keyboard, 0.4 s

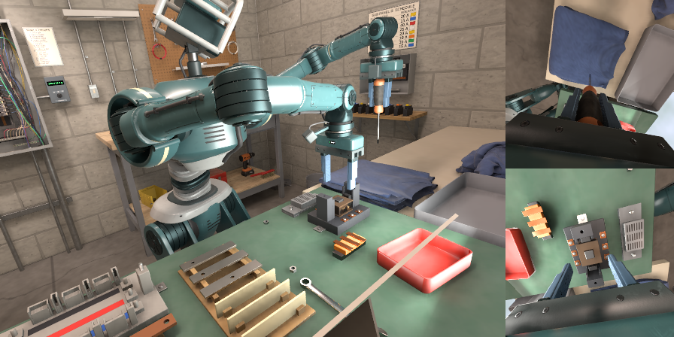R 193 289 677, 0 100 0, -59 0 81, 66. L 383 134 899, 0 100 0, 65 0 -76, 33. Base. Camera 401, -3 33 94, 99 10 0

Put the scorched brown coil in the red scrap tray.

R> f38 s1 L> x33
